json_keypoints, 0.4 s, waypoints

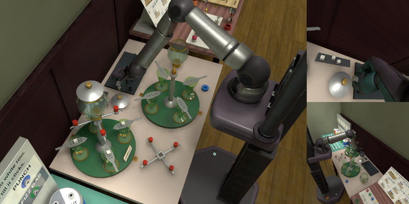R 643 13 121, 1 1 -100, 98 -22 0, 5, tips 15 32 124, 16 58 126, 7 45 65, -10 42 58, -22 41 52. Base. Camera 70 818 1335, 25 -53 -81, -89 -45 2
{"arm": {"points": [642.7, 12.4, 240.6, 631.4, 16.0, 120.5, 655.5, 10.5, 120.7], "thumb": [15.3, 31.8, 124.3], "index": [15.7, 58.4, 125.9], "middle": [6.5, 44.7, 64.7], "ring": [-9.7, 41.9, 57.9], "little": [-21.8, 41.5, 52.1]}, "base": [0.0, 0.0, 0.000]}

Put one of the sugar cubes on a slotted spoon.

{"arm": {"points": [527.7, -0.6, 290.6, 518.6, 4.3, 170.6, 535.9, -5.8, 170.6], "thumb": [15.3, 39.8, 122.5], "index": [17.0, 52.2, 123.3], "middle": [6.4, 44.3, 64.8], "ring": [-9.8, 41.7, 58.2], "little": [-21.2, 40.7, 52.6]}, "base": [0.0, -0.7, 0.000]}
